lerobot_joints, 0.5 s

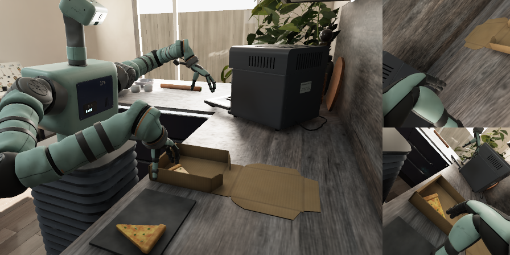R joints 51 58 -31 106 125 -92 -8, 452 -170 100, 0 2 -100, 10 99 2, 81, tips 12 -10 103, 18 89 104, 3 90 105. L joints -13 97 38 130 110 -87 69, 377 359 213, -1 0 -100, -100 0 1, 81, tips 13 10 103, 18 -89 104, 3 -90 105. Torso joints 272. Base. Camera 763 -748 456, -35 87 -34, 93 37 -1
{"right_j1.pos": 50.6, "right_j2.pos": 58.1, "right_j3.pos": -31.3, "right_j4.pos": 106.2, "right_j5.pos": 124.7, "right_j6.pos": -91.8, "right_j7.pos": -8.5, "right_grip.pos": 100, "right_thumb_x.pos": 12.2, "right_thumb_y.pos": -10.3, "right_thumb_z.pos": 103.2, "right_index_x.pos": 17.9, "right_index_y.pos": 89.2, "right_index_z.pos": 104.2, "right_middle_x.pos": 3.4, "right_middle_y.pos": 89.7, "right_middle_z.pos": 105.3, "left_j1.pos": -12.6, "left_j2.pos": 97.0, "left_j3.pos": 38.5, "left_j4.pos": 130.2, "left_j5.pos": 110.2, "left_j6.pos": -86.9, "left_j7.pos": 68.7, "left_grip.pos": 100, "left_thumb_x.pos": 12.7, "left_thumb_y.pos": 10.3, "left_thumb_z.pos": 103.3, "left_index_x.pos": 17.8, "left_index_y.pos": -89.0, "left_index_z.pos": 104.3, "left_middle_x.pos": 3.5, "left_middle_y.pos": -89.5, "left_middle_z.pos": 105.2, "t1.pos": 271.9, "forward.pos": 0.0, "left.pos": 0.0, "turn_left.pos": 0.0}

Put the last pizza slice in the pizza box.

{"right_j1.pos": 43.3, "right_j2.pos": 67.9, "right_j3.pos": -24.2, "right_j4.pos": 96.3, "right_j5.pos": 128.9, "right_j6.pos": -90.8, "right_j7.pos": -16.6, "right_grip.pos": 100, "right_thumb_x.pos": 12.2, "right_thumb_y.pos": -10.5, "right_thumb_z.pos": 103.6, "right_index_x.pos": 17.8, "right_index_y.pos": 88.7, "right_index_z.pos": 104.4, "right_middle_x.pos": 3.5, "right_middle_y.pos": 89.4, "right_middle_z.pos": 105.1, "left_j1.pos": -12.6, "left_j2.pos": 97.1, "left_j3.pos": 38.4, "left_j4.pos": 130.2, "left_j5.pos": 110.2, "left_j6.pos": -86.8, "left_j7.pos": 68.7, "left_grip.pos": 100, "left_thumb_x.pos": 12.7, "left_thumb_y.pos": 10.3, "left_thumb_z.pos": 103.3, "left_index_x.pos": 17.8, "left_index_y.pos": -89.0, "left_index_z.pos": 104.3, "left_middle_x.pos": 3.5, "left_middle_y.pos": -89.5, "left_middle_z.pos": 105.2, "t1.pos": 272.0, "forward.pos": -0.1, "left.pos": -0.1, "turn_left.pos": 0.0}
